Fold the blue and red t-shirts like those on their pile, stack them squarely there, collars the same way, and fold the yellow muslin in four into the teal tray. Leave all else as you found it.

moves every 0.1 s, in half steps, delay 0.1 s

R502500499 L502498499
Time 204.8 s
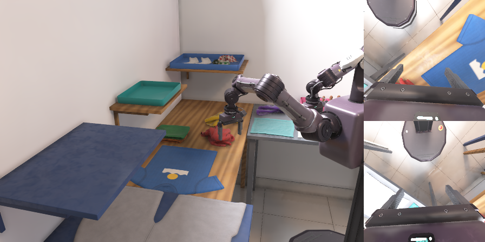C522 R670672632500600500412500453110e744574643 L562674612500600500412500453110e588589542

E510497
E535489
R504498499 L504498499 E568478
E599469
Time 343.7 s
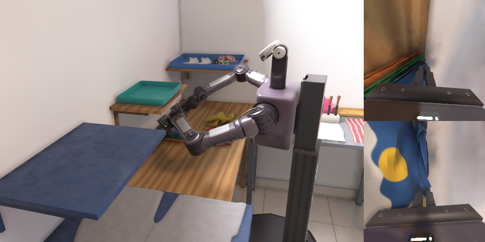C522 R476694718424563517440422519007e597618721 L463694684441559555440422519005e517659568

hold
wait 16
R505502497500500496500 L507502496498500496500
R512506496497500490500 L512504494495500491500
R515506494496500488500 L514506493496500488500
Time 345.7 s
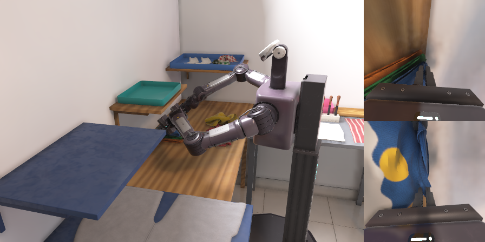C522 R476695718426565516438424519007e596618720 L464695684442561554438424520005e517659568

R515506494497500490500 L512506494496498488500
R511504494 L509502495
L505500497
R504502498499500498500
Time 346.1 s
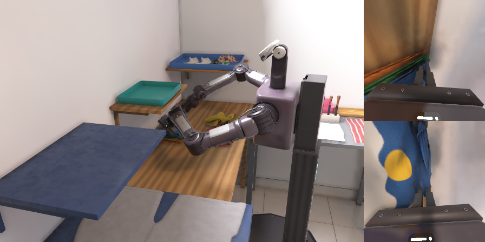C522 R478696717429569515434427521007e596617720 L466696683445565552434428521005e518660570

hold
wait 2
R504502498499498498515 L502500499499500498517
hold
hold
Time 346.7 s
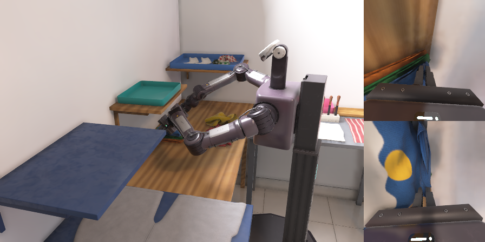C522 R478696717429569514434428521007e596617720 L466696683445566552434428521005e518660570

R504500498502500499500
R506508499
hold
hold
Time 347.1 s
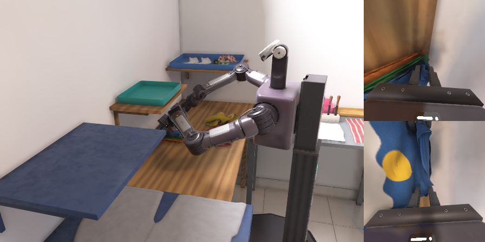C522 R478695717429568515434427521021e596617720 L465695683445565552434428520021e518659570

hold
R500506500499500498500 L498504501500502500500
R495504503500500500500 L493502504499502503500
R487500505502500504500 L485496506501502506500
R477494508503500505500 L477490508502502508500
R471484509504500512500 L471482509504500512500
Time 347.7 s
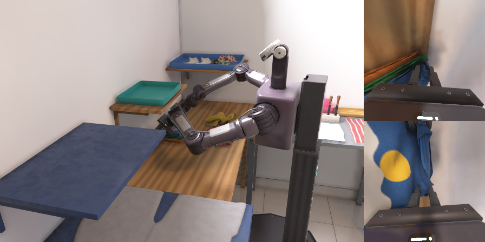C522 R477694718428568515435427520022e596617720 L464694684444564553436426521022e518659570

R471472509507502517500 L472472510507500517500
R484466504508502519500 L485464506508500519500
R499462498506500520500 L501462497506500520500
R515464494505500518500e520492512 L517464493504500516500
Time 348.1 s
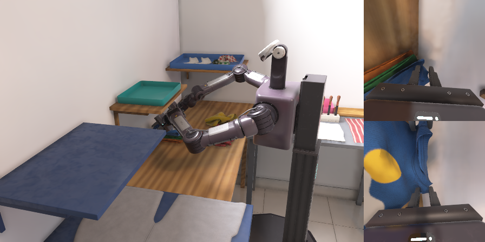C522 R471690719422559518443420518022e595618719 L458690686438555556444419518022e517657570

R526470493505500513500e523490513 L525470491505500513500
R528480490e522492511 L528480490
R527486491e518494509 L528488488
R528490490e518494509 L528490490
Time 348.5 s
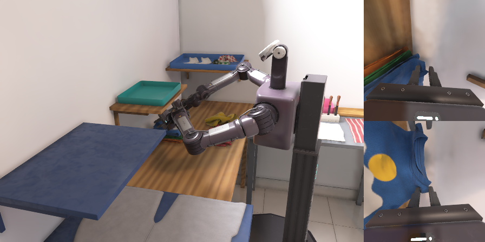C522 R475684718416551519451414515022e601615723 L463684684433548557452414516022e516657565

R531490490e518494509 L530492489
R533490490e518496509 L533492490
R535492489e520494508 L535492489
R536494486 L536492488
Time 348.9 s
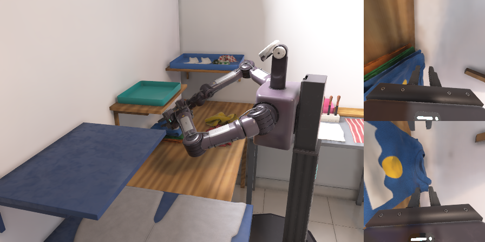C522 R483682716416551519451414515022e608613726 L470682682433548557452414516022e516658562

R536496488 L536492486
R538494487 L538494487
R538494487 L538496487
R536496488 L536496488
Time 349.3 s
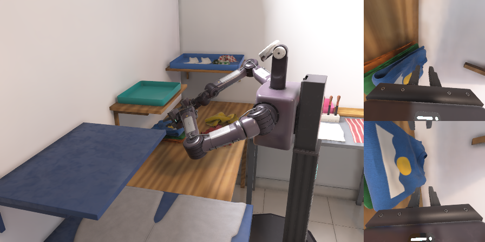C522 R490681714416551519451414515022e612612728 L477681680433548557452414516022e517659560

R532496488 L532498488
R525498491 L525500491
R517500493 L517498493
R510500497 L509498495e497494499
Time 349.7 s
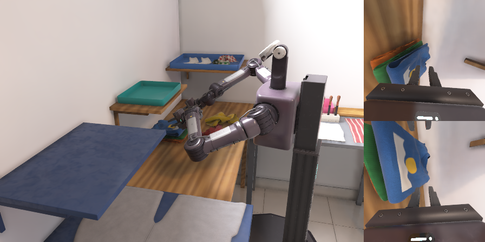C522 R497681711416551519451414515022e618612729 L484681678433548557452414516022e518661558

hold
hold
R501498497
hold
Le488470504
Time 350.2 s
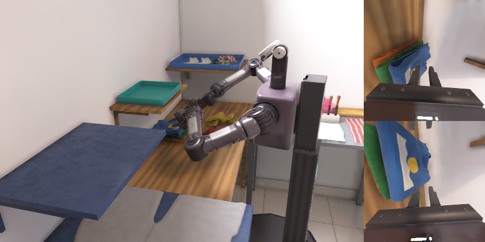C522 R498681711416551519451414515022e619612730 L485680677433548557452414516022e517660558

Le478440505
Le479432507
Le482434509
Le486432512
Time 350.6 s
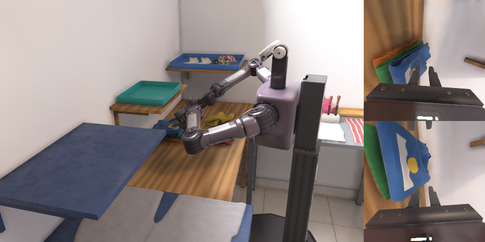C522 R498681711416551519451414515022e619612730 L485680677433547557452414516022e514650559

Le487428514
Le494426519
Le498428522
Le501428524
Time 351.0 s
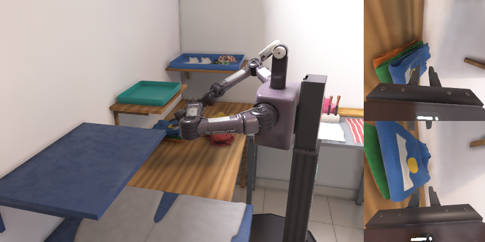C522 R498681711416551519451414515022e619612730 L485680677433547557452414516022e512635561

Le508422528
Le512424532
Le518426534
Le522428538
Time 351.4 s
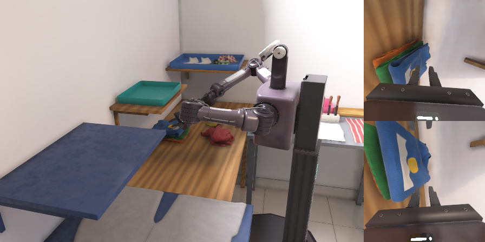C522 R498681711416551519451414515022e619612730 L485681677433547557452414516022e513618567

Le529428542
Le534432543
Le527454533
hold
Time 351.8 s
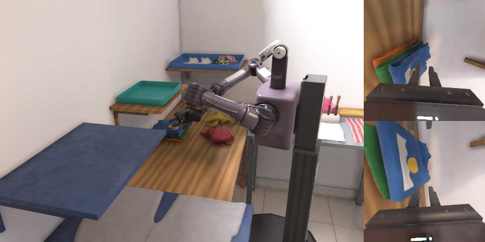C522 R498681711416551519451414515022e618612730 L485681677433547557452414516022e519602575

hold
hold
R503498496499500498514 L506496490502496499518
R507500496498500496500 L515494481501494497500e492512489
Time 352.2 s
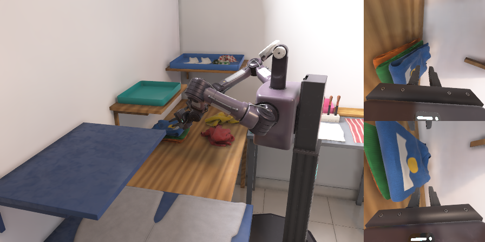C522 R497681711416551519451414515022e618612730 L485681677433548557452414516022e521599576

R509500495495502494500 L523494470501490493500e487520480
R510500493493502490500 L527494461500486491500e490514481
R510502493493502486500 L530492455502484490500
R512504494492502484500 L535490450501482488500
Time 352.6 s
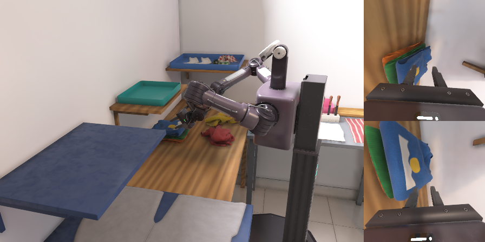C522 R499681711419556518447417519036e619611729 L489680672432551552447416512040e519602573

R511506492492502484500 L537492447500480487500
R511504492490502485500 L537490445501480488500e504492500
R510506493490502485500 L535490446500482487500e510478497
R509506491492502484500 L535490446495488487500e511474490
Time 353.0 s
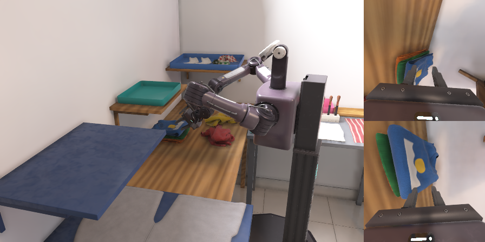C522 R501683709427566515438426525036e617609728 L497678660430556543439421503040e519601571

R507504487492500484500 L535492446491494487500e507478474
R505506484492498484500 L536494443490500485500e505486461
R504508482492498484500 L534492444488502486500e505482454
R503508480492498484500 L534490444487504484500e512478453
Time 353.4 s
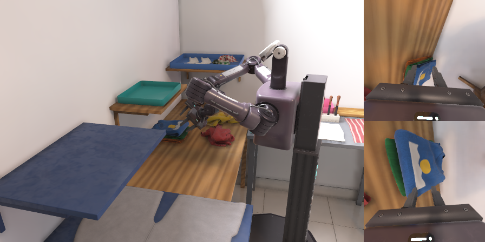C522 R503684707435575510430436530036e614608727 L504676649434566537430428504040e521596565

R502508478490498485500 L534490444487504484500e515476451
R502508478490496485500 L534490444488504486500e522470452
R503508480492496484500 L534492444488504486500e520478451
R501508479492498484500 L534492444485502485500e512492451
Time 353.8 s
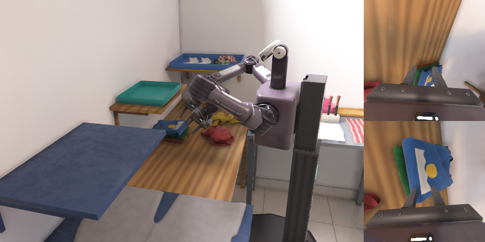C522 R503687703444583503422447533036e610607725 L511674637443576532423437512040e524590554

R499510480492498484500 L534492444484502483500e511498456
R497510481492496484500 L536492443484502482500e513496457
R495510482493496486500 L536492443482502482500e523482463
R493510483493498486500 L537492445482502482500e525482466
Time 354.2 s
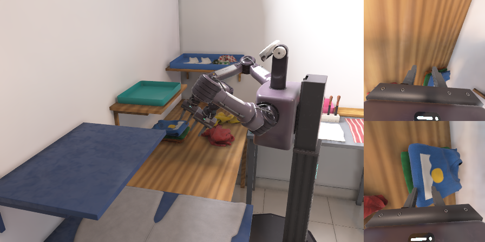C522 R502689699456590495415460534036e602606720 L520673623455587523416451521040e530586541

R494508485493498486500 L535492450485500485500e518492470
R494506488494498488500 L529494456486500487500e510498477
R495506491495498491500 L521496467488500490500e510496484
R496504493497498495500 L516496478492500493500e509494491
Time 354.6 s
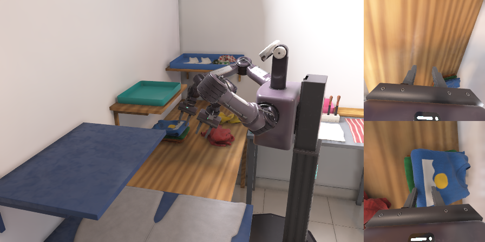C522 R501691696465593491411470535036e597607717 L526671613464592514412462526040e533585536

L510498488e507496496
R502498499 Le500498500
hold
L503498501
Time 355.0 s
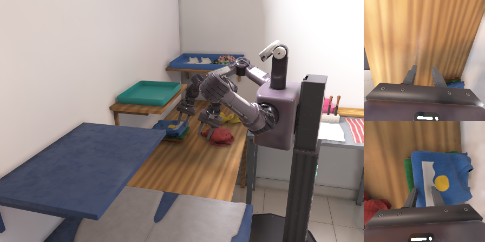C522 R500692695467594489410473534036e595607716 L527671610467594510410465528040e534584534

hold
hold
R504498500 L503498501
hold
hold
